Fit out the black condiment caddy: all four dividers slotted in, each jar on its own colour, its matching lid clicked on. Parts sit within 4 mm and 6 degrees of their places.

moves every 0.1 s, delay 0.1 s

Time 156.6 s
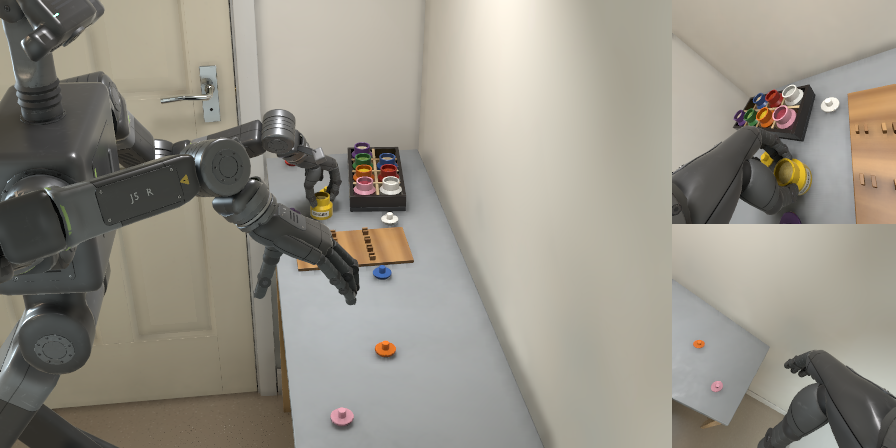C532 R489672482500600500600500508096t515488623i521606624m504606625r487607622l472604602e404622430 L489745666500600500430500429030t515477624i524432625m507430625r490460561l479460555e399723665

L500481501
L500473500r500499498l500499498e509491508
L502465501
L507461509
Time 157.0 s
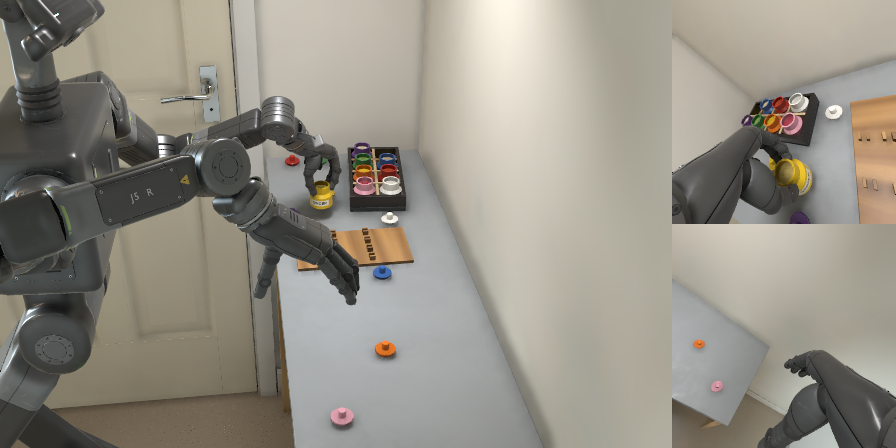C532 R489672482500600500600500508096t515488623i521606624m504606625r487607622l472604602e404622430 L489736667500600500430500429030t515477624i524432625m507431625r491460558l479459552e401721666

L514462519m499509497r499499499l500499499
L522473532
L528486540
L531496543t503482495r500499499
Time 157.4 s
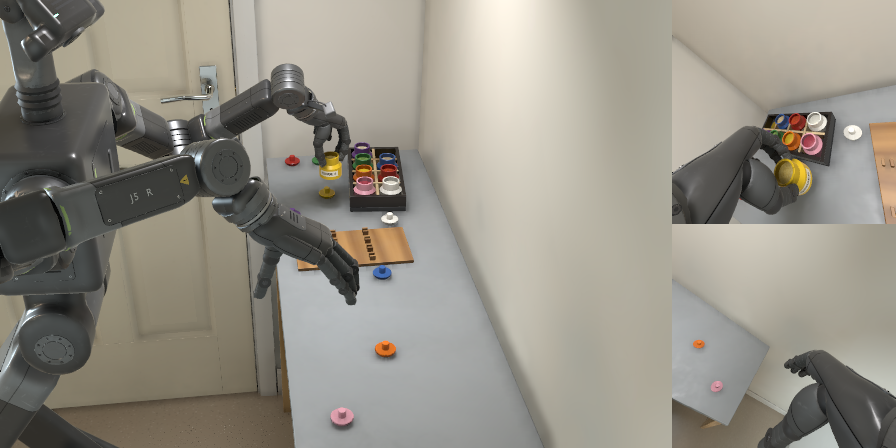C532 R489672482500600500600500508096t515488623i521606624m504606625r487607622l472604602e404622430 L495723676500600500430500429030t515477624i524432625m506431625r490459557l478458551e410715670

L532498545
L532499545
L532499545501499499500
L532500545
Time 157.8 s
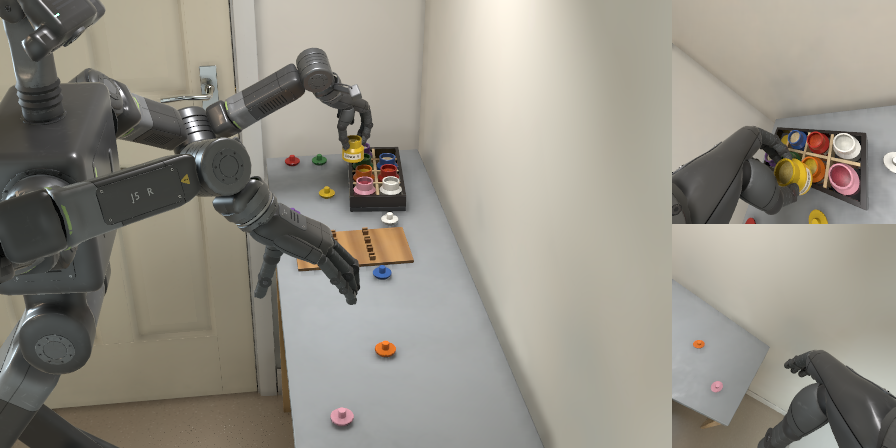C532 R489672482500600500600500508096t515488623i521606624m504606625r487607622l472604602e404622430 L508723695499600499430499429030t516477624i524432625m506431625r490458556l478458551e419708671

L532500544
L532501543
L530503541
L523506533
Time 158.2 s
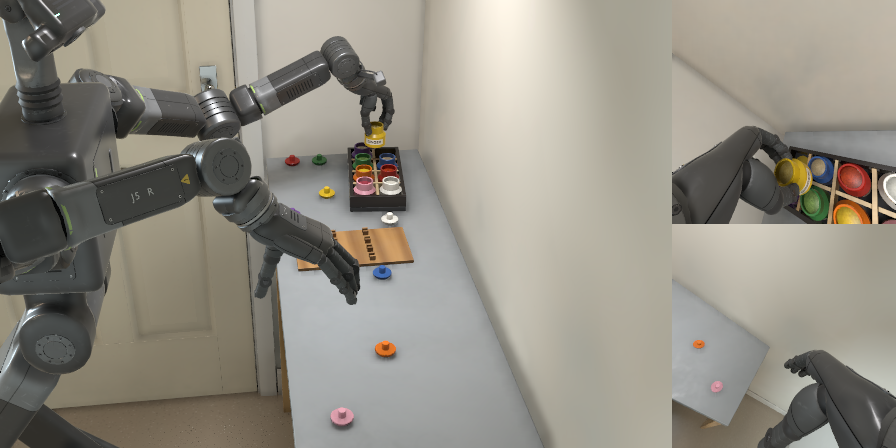C532 R489672483500600500600500508096t515488623i521606624m504606625r487607622l472604602e404622430 L521723713499600499430499428030t516477624i524432625m506431625r490458556l478458551e432697670

L517508523
L509509512
L503509504
Lt501482495r500499499
